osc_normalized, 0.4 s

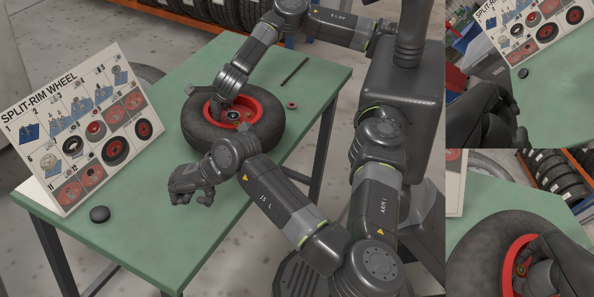R 488 28 82, 1 1 -100, 57 -82 0, 6, tips 16 35 124, 15 68 126, 6 44 74, -10 40 66, -21 39 60. L 373 421 169, 0 0 -100, -100 0 0, 9, tips 18 -30 106, 18 -65 108, 6 -43 74, -10 -40 66, -22 -39 59. Base. Camera 42 1039 940, 29 -69 -66, -92 -39 0

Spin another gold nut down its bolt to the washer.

[-0.022, -0.126, 0.006, 0.000, 0.000, 0.000, 0.86, 0.003, -0.013, 0.005, -0.001, -0.023, -0.006, 0.000, 0.000, 0.000, 0.000, 0.000, 0.000, 0.000, 0.000, 0.000, -0.004, -0.001, 0.002, 0.000, 0.000, 0.000, 0.80, 0.000, 0.000, 0.000, 0.000, 0.000, 0.000, 0.000, 0.000, 0.000, 0.000, 0.000, 0.000, 0.000, 0.000, 0.000, 0.000, 0.000, 0.000]
